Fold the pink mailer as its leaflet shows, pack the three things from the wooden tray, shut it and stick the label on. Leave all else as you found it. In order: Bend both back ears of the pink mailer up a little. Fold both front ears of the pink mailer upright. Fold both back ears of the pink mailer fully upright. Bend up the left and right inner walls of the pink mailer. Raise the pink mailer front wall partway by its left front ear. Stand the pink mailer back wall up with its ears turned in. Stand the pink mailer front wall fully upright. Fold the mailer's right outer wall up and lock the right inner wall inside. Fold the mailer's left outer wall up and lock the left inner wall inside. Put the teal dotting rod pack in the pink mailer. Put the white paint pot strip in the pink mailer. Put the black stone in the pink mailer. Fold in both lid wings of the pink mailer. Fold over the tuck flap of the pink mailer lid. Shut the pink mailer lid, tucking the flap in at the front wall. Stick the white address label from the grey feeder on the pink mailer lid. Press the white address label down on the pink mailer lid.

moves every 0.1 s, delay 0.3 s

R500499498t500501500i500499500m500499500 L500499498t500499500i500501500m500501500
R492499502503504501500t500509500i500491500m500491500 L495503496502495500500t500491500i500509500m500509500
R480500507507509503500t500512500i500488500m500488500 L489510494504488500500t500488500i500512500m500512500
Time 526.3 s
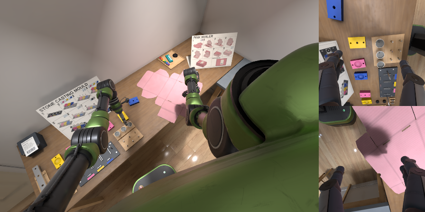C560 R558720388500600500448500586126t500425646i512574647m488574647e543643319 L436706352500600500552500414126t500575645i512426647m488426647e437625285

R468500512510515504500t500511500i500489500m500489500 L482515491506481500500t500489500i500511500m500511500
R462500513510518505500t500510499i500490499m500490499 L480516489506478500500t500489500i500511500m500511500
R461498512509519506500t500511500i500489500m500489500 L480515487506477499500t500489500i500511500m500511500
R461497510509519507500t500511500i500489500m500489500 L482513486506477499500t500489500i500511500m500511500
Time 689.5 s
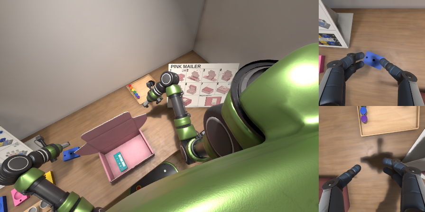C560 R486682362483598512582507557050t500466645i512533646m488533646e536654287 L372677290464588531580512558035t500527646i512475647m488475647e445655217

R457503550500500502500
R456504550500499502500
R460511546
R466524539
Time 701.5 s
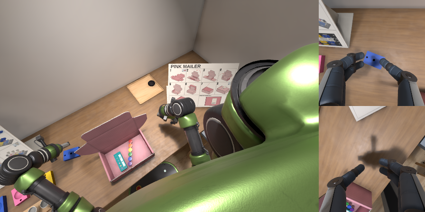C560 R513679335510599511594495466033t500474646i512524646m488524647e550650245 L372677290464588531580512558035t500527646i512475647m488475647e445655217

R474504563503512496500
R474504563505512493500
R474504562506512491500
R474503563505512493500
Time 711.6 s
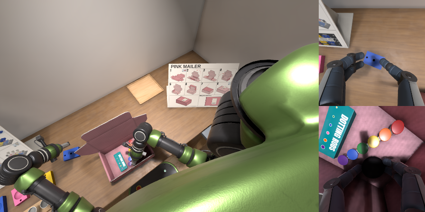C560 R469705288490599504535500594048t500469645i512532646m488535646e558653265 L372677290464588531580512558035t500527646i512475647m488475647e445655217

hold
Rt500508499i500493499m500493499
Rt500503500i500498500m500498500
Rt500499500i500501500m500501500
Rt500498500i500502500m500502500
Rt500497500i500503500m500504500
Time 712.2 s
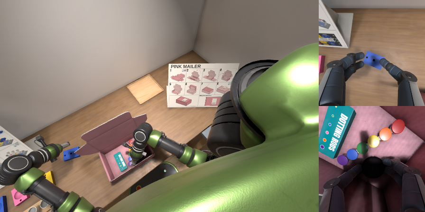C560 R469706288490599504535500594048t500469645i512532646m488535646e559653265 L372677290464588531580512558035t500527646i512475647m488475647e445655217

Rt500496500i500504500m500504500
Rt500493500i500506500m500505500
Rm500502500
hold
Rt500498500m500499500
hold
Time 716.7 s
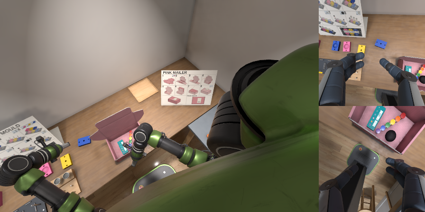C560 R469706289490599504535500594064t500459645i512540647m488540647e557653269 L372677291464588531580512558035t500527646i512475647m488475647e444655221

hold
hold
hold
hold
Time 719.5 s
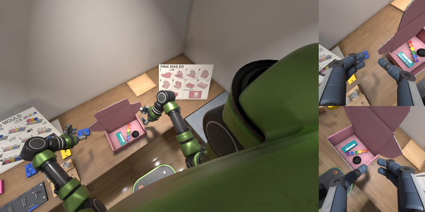C560 R474693347443578526511476596024t500481644i512521646m488521646e543655268 L386688317490576564596525485029t500524646i512477646m488477647e437655224

R488498545 L508507517505516501500
R495498523
hold
hold
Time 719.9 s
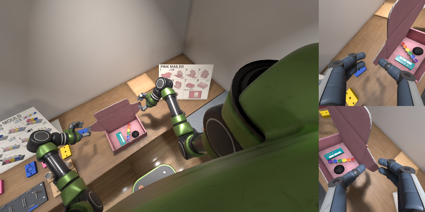C560 R468692370433570525505471596030t500476645i512523647m488523646e535654288 L390691326507570571588528463029t500524646i512477646m488477647e432653230

hold
hold
hold
R499500500 L499500501
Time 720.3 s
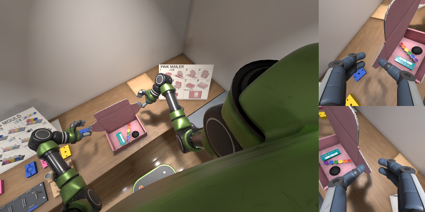C560 R467692373432569524505471596030t500476645i512523647m488523646e533653294 L391692327510569571586529459029t500524646i512477646m488477647e430653232

R499500500
hold
hold
hold
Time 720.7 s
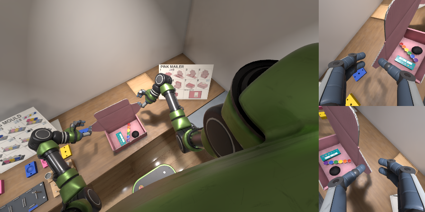C560 R467692373432569524505471596030t500476645i512523647m488523646e533653294 L391692327510569571587529459029t500524646i512477646m488477647e430653232

hold
L500500499
R498503498 L502503500500500499500
R494509495499500499500 L506509503499500499500
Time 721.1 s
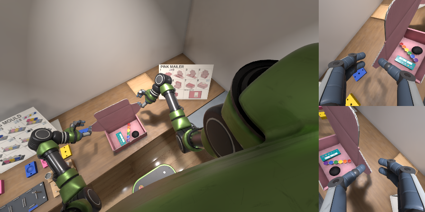C560 R467692373432569524505471596030t500476645i512523647m488523646e533653295 L391692327510569571587529459029t500524646i512477646m488477647e430653232

R491515492498500499500 L511515505498500499500
R489517491497500499500 L513518506498500499500
R488518491497500499500 L513518506498499499500
R488518491497500498500 L513518506497499498500
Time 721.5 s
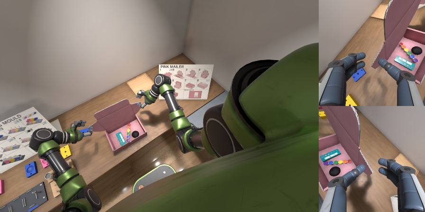C560 R465694372433570524505472596030t500476645i512523647m488523646e533653294 L392694328511570571587528459029t500524646i512477646m488477647e430653232

R490515493 L511515505
R494509495498501499500
hold
hold
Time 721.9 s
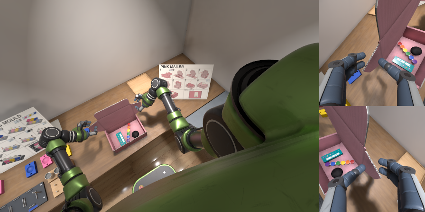C560 R461700370434572522504475597030t500476645i512523647m488523646e532652295 L396700330511572569588525459029t500524646i512477646m488477647e431653233

R501499499 L501499499
hold
hold
hold
R501498499 L501499499
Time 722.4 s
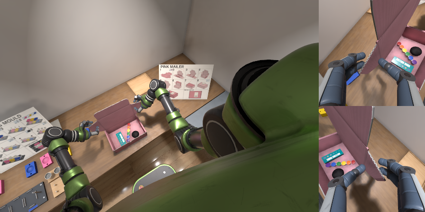C560 R460702369434572521505476597030t500476645i512523647m488523646e531652295 L397702331511572568588525459029t500524646i512477646m488477647e431652234

hold
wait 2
R501499499t500504500i500496500m500496500 L501499499t500495500i500504500m500504500
Rt500505500i500495500 Li500505500m500505500
Ri500495500m500495500 Lt500495500
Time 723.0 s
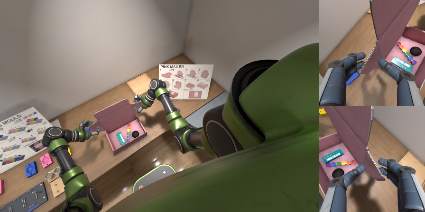C560 R460702369434572521505476597030t500476645i512523647m488523646e532652295 L397702331511572568588525459029t500524646i512477646m488477647e431652234

Rt500505500i500495500m500495500 Lt500494500i500505500m500505500
Rt500505500i500495500m500495500 Lt500495500i500505500m500505500
Ri500495500m500495500 Lt500495500i500505500m500505500
Rt500505500i500495500m500495500 Lt500494500i500505500m500505500
Rt500505500i500495500m500495500 Lt500495500i500505500m500505500
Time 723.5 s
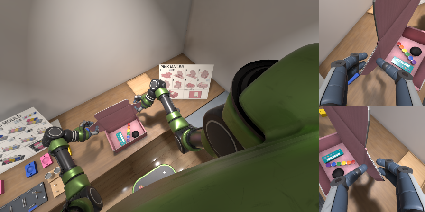C560 R460702369434572521505476597020t500481645i512518647m488518646e532652295 L397702331511572568588525459019t500518646i512482646m488482647e431653234

Rt500505500i500495500m500495500 Lt500494500i500505500m500505500
Rt500505500i500495500m500499500 Lt500500499i500505500m500501499
Rt500499500i500495500 Li500505500m500500499
Rt500499500i500495500m500500499 Lt500501499i500505500
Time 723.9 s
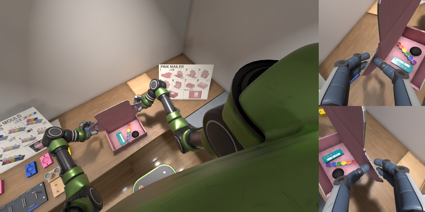C560 R460702369434572521505476597009t500487645i512513647m488514647e532652295 L397702331511572568588525459008t500512646i512487647m488486647e431653234

Rt500506498i500497499m500494498 Lt500495499i500502499m500504499
Rt500516493i500491495m500487495 Lt500485494i500508496m500512496
Rt500524487i500485491m500480492 Lt500477488i500514492m500518492
Rt500524486i500483490m500479491 Lt500476486i500517490m500520490
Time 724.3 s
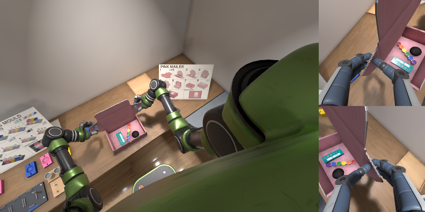C560 R460702369434572521505476597006t500488646i512507647m488514647e532652295 L397702331511572568588525459005t500512645i512493647m488486647e431653234

Lt500478487i500517490m500519491
Rt500522488m500481491 Li500517491
R501499500501500500500 Lt500479489
hold
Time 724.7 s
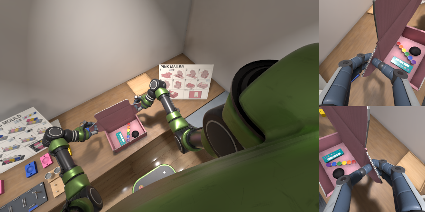C560 R460702369434572521505476597000t500492644i512505646m488511646e532652295 L398702331512572568588525459000t500508644i512494646m488489646e431653234

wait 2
R504499495495506500500 L503498495498495495500
R505499490490511501500 L506498492496489490500
R506500487485516501500 L508499490494485487500
R505500486484517502500 L510499490494483486500
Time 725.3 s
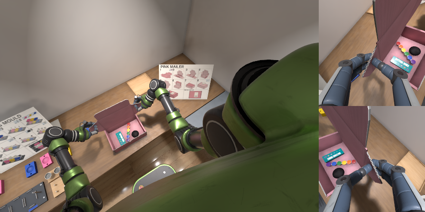C560 R460702369434572521504476597000t500492644i512505645m488510646e531652295 L398702331512572568588525459000t500508644i512495645m488490646e431652234

R503500486484518502500 L511500491494483486500
R501500486485517502500 L512499493495482485500
R499500487485518502500 L512500494495482485500
R498500487485518502500 L512500495495482485500
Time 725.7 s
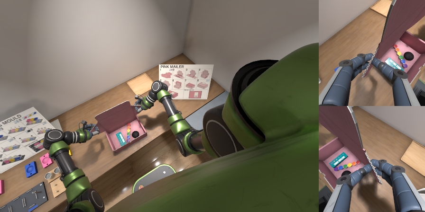C560 R462702365437575520522492597000t500493644i512505645m488511646e533653291 L400702328511575565596509473000t500508644i512496645m488489646e433653231

R497500487485518502500 L512500497495482486500
R496500487485518503500 L513501498496482486500
R495500488486518503500 L513500499496482486500
R495501489486518503500 L513500499496482486500
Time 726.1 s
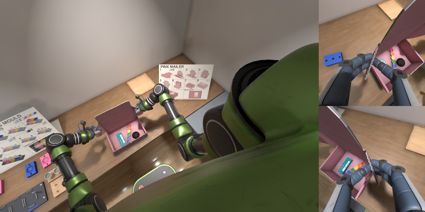C560 R462702361440578520542509590000t500493644i512505645m488510646e535654287 L403702326511578562599491494000t500507644i512495645m488490645e436654227

R494501490486518503500 L512500500496482486500
R494501490486518503500 L511501501496482486500
R494501491486518503500 L510501502497482486500
R494502492486518504500 L509501502497482486500
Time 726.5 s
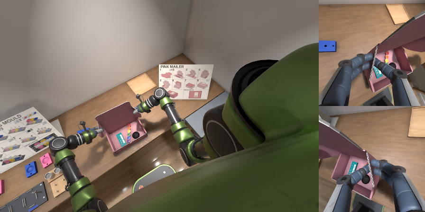C560 R461702358443580520560524576000t500493644i512505644m488509645e537655282 L407702325510580560596476516000t500507644i512495645m488491645e440655224

R494502492486518505500 L509502502498482486500
R494502493487517505500t500522487i500484494m500483493 L509502502498483487500t500478486i500516493m500516493
R495502494491511503500 L507502501499488490500
R497502496495505502500
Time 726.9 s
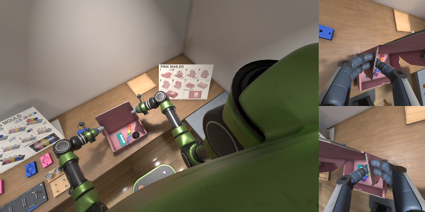C560 R459702357444580520574537557000t500492645i512506644m488509645e538655278 L409702326509581559585463538000t500508645i512494644m488491645e443655220

L503501501500498497500
hold
hold
R498502497
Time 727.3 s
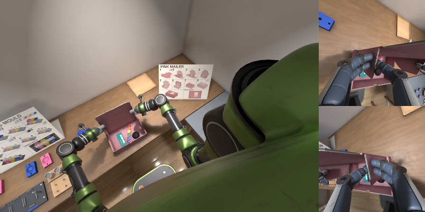C560 R458702356444580520579544543000t500492645i512507645m488510646e540655275 L410702327509580559575456549000t500509645i512494644m488491645e445655218

R500503494 L504502497
R504504487499500501500 L509504490
R509506480 L513506483501501499500
R512510475500500502500 L516510478502501500500
R513513475502500503500 L516513477504501501500
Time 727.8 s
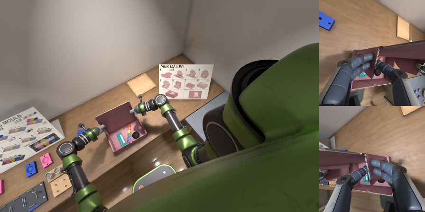C560 R458702356444580520579544543000t500492645i512507645m488509646e540655274 L410702326508581559574456550000t500509645i512494644m488491645e445655217

R513517475503500504500 L516517478505501502500
R512520477506499504500 L515519479506502503500
R511522478509497504500 L513522480508503505500
R511524481512495504500 L511524482510505508500
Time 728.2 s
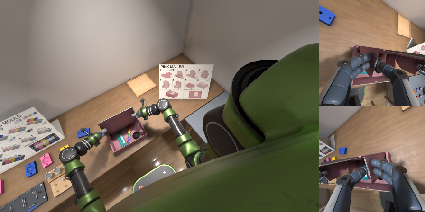C560 R462705349443579522579545542000t500492645i512507645m488509646e543655267 L414705320508579560575456549000t500508645i512493645m488491646e450655211

R510526483514494505500 L510525483511506511500
R510528485516493505500 L509527485511507512500t500477486i500516493
R509530487517493504500 L507529486512507513500
R508530489519493504500t500523486i500484494m500484492 L506530488512507514500
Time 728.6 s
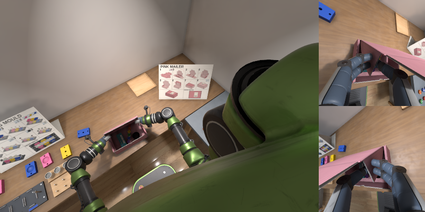C560 R466711343439574529576543548000t500492645i512507645m488509646e546654260 L418711314504574567579456543000t500508644i512494645m488491645e455654206

R506531491519493504500 L505530490513507515500
R505528492518494504500 L504527492511506514500
R503519495 L503518495508505509500
R501510497505497501500
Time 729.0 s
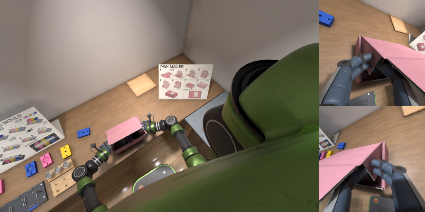C560 R469719339433564539570536562000t500492645i512506645m488509646e547653256 L420719309498564577588464532000t500508644i512494644m488492645e458653204

hold
L501501500
Li500516494
Rt500516492i500489496m500489495 Lt500484492i500510497m500510496
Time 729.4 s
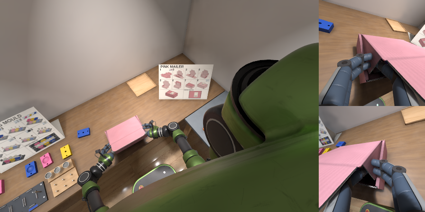C560 R471726337429554545566528570000t500492645i512507645m488509646e547653256 L421726307494554584593473524000t500508644i512494645m488492645e458654204

Rt500504498i500497499m500497499 Lt500496498i500503499m500502499
Rt500499500i500501500m500501500 Lt500501500i500499500m500499500
Rt500498500i500503500m500502500 Lt500502500i500498500m500498500
Rt500497500i500504501m500503500 Lt500503500i500496500m500497500
Rt500494500i500506501m500505500 Lt500506500i500494501m500495500
Rt500489500i500512501m500511500 Lt500510500i500488501m500490500
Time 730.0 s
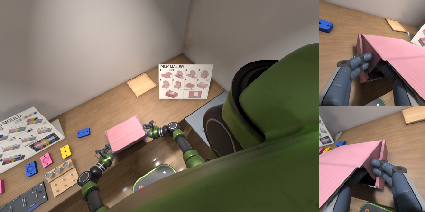C560 R471726337429554545565528570002t500490645i512508645m488510646e546653256 L421726307495554584593472523002t500510645i512492645m488490646e458654204

Rt500491500i500513501m500512500 Li500489501m500489500
Ri500508500m500508500 Li500493501m500493500
Ri500502500m500502500 Lm500498501
Rt500499500 Lt500501501
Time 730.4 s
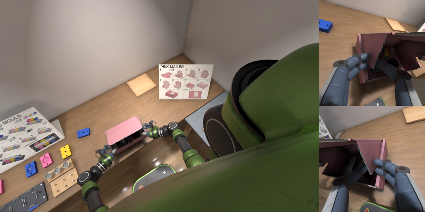C560 R471726336429555544565528571017t500483645i512516646m488517646e546653256 L421726307496555584593472523016t500517645i512484646m488483646e458654204

Rm500498500
R502498497500499500500 L502498497
R507494490500496500500 L506494489500503500500
R513489485500493500500 L507489482500507500500
R519486488501490500500 L502486478500511500500
R523487496501488500500 L493487478500513500500
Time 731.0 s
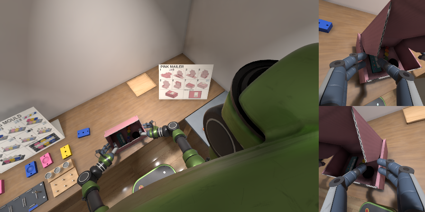C560 R471726336429555544565528571025t500479645i512520646m488521646e546653256 L421726307496555584593472523025t500521646i512480646m488479647e458654204

R525489507500487500500 L482490481500514500500
R526492515500486500500 L474493484500513500500
R526494520500486500500 L469494486500513500500
R524493518500486497500 L467492492496512500500
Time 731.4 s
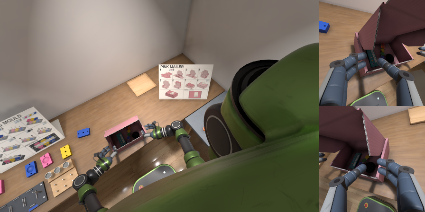C560 R476722333425554537557527577025t500479645i512520646m488521646e545653254 L422722300504554584595472513024t500521646i512480646m488479647e461653205

R519487505502485490500 L463487510487508499500
R513483492505484483500 L459482530478503499500
R508480483509484478500 L457480545473499500500
R505481481511485477500 L462482553473497502500
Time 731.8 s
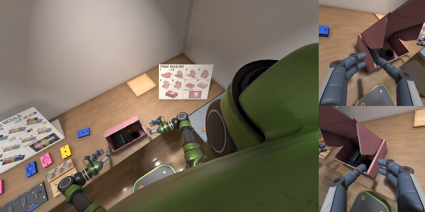C560 R485720337420555524544527586025t500479645i512520646m488521646e541655262 L413720295517555582596472498024t500521646i512480646m488479647e454655212

R504482482513486476500 L474488560474496503500
R502481482514487477500 L487495565475494504500
R500476480516486480500 L501500567477493504500
R496471476518484483500 L512505566479492505500
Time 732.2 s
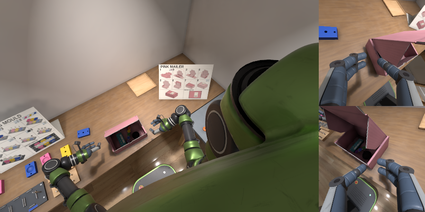C560 R489714334430570515532511594025t500479645i512520646m488521646e542654259 L399715307519575563596473504024t500521646i512480646m488479647e439655222

R490466473519483485500 L522510563482492506500
R483464473519483486500 L531515558484491507500
R478465475520485485500 L540521549486490507500
R475468477521487484500 L548526539488489507500
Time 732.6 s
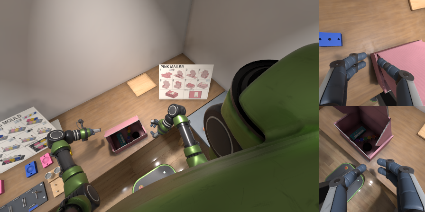C560 R489707327447583519515487598025t500479645i512520646m488521646e548652251 L397715329511591540596480518024t500521646i512480646m488479647e428651238

R472469479522489484500 L553529531490489507500
R469470481523490485500 L550528524493490506500
R464472483525490488500 L534518514496493504500
R459474486527490492500 L517509505
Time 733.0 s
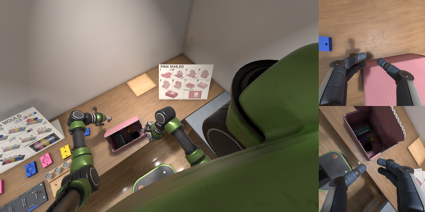C560 R482695319459586531493463593025t500479645i512520646m488521646e558651251 L409721347500597523595493532024t500521646i512480646m488479647e428646254

R453477489527490496500
R449480493527491500500
R449483496527492505500
R457487497524493508500
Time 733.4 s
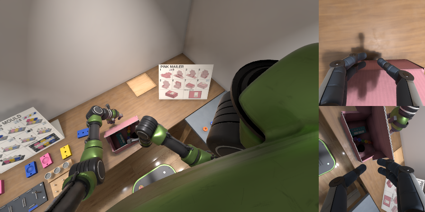C560 R471686314468580551475441577025t500479645i512520646m488521646e560653264 L421729353492598516591501541024t500521646i512480646m488479647e432644259

R474492498516495507500
R489496498
R498498499502499502500
hold
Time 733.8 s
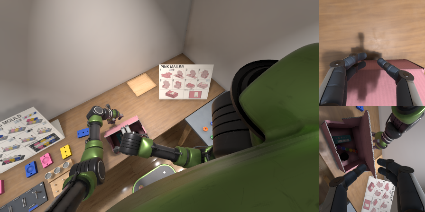C560 R454679313460559570471419552025t500479645i512520646m488521646e554654272 L422729353493598516591500541024t500521646i512480646m488479647e433644260

hold
R495509508t500494500i500506500m500505500 L500507498t500506500i500495501m500495500
R490518517 L501515496500500499500t500514500i500486501m500486500
R487527522m500505500 L502519494t500522500i500478500m500479500
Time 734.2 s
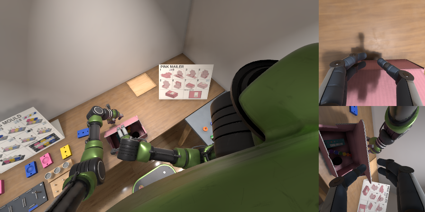C560 R451678313457553573473415546025t500479645i512520646m488521646e553654272 L422729353493598516591500541024t500521646i512480646m488479647e433644259

R487528521 L503517493m500482500
R491524516 L504512493
R495516510 L505508493
R498508504
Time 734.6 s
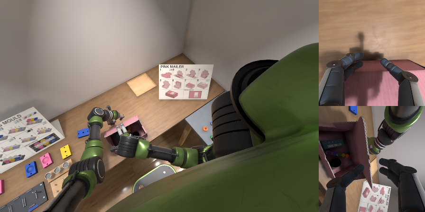C560 R448683318457553573473415546035t500473645i512525646m488525647e551655272 L422733353493598516591500540046t500533646i512469647m488469647e432643261

hold
L501499498
hold
hold
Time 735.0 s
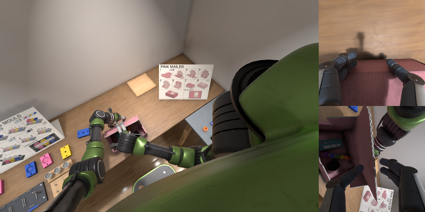C560 R446690322457553573473415546037t500473645i512526646m488526647e549655271 L423737351493599516591500541068t500543646i512458647m488458647e433644260

Rt500504500i500497500m500496500
Rt500505500i500496500m500495500
Ri500496500
Rt500505500i500496500m500495500
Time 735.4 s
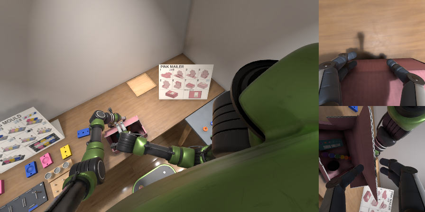C560 R445690322457553573473415546037t500473645i512526646m488526647e549655271 L423737350493599516591500541069t500544646i512457646m488458647e433644260

Rt500505500i500496500m500495500
Ri500496500m500495500
Rt500505500i500496500m500495500
Rt500505500i500496500m500495500
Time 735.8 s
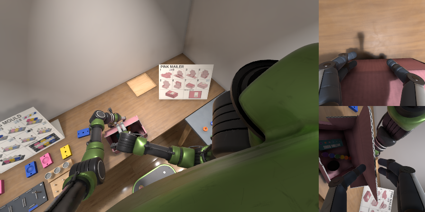C560 R445690322457553573473415546026t500479645i512522646m488521647e549655272 L423737350493599516591500541069t500544646i512457646m488458647e433644260

Ri500496500m500495500
Rt500505500i500496500m500495500
Rt500505500i500496500m500495500
Rt500505500i500496500m500495500
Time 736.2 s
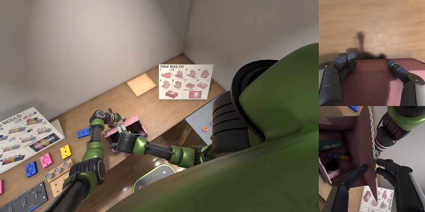C560 R445690322457553573473415546015t500484645i512517646m488515647e549655271 L423737350493599516591500541069t500544646i512457646m488458647e433644260

Rt500505500i500496500m500495500
Rt500505500i500496500m500495500
Rt500499500i500496500m500499500
Ri500496500
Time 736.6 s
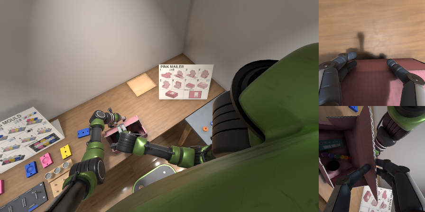C560 R445690322457553573473415546005t500489645i512513646m488510647e549655272 L423737350493599516591500541069t500544646i512457646m488458647e433644260

Rt500499499i500495500
Rt500502499i500500499m500497499
Rt500513494i500493496m500489495
Rt500523488i500485492m500482491
Rt500528483i500479489m500477487
